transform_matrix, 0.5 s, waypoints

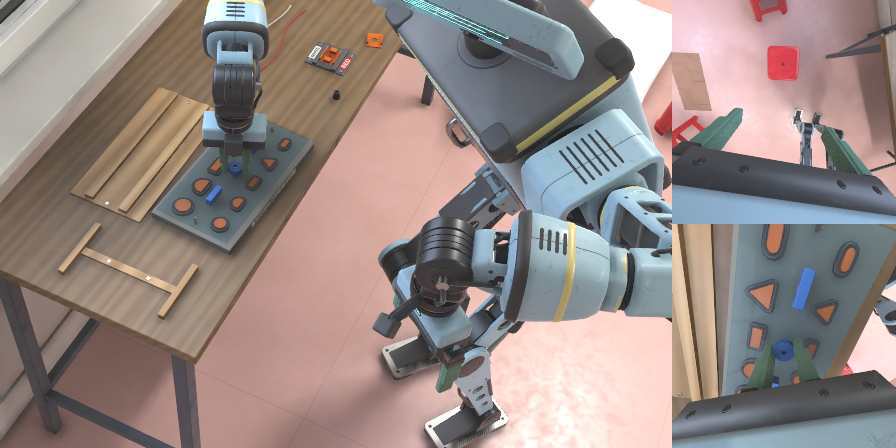R 448 -247 46, 0 0 -100, -89 45 0, 27. L 429 364 307, 0 0 -100, 0 -100 0, 110. Base. Camera 919 911 1456, -32 -53 -78, -89 44 7
right matrix: -0.450 -0.893 -0.002 0.448 -0.893 0.450 0.000 -0.247 0.001 0.002 -1.000 0.046; gripper: 0.027
left matrix: 1.000 0.000 0.000 0.429 0.000 -1.000 0.000 0.364 0.000 0.000 -1.000 0.307; gripper: 0.110
base: 0.000 0.000 0.000

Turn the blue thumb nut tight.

right matrix: -1.000 -0.011 -0.002 0.448 -0.011 1.000 0.002 -0.247 0.002 0.002 -1.000 0.047; gripper: 0.014
left matrix: 1.000 0.000 0.000 0.429 0.000 -1.000 0.000 0.364 0.000 0.000 -1.000 0.306
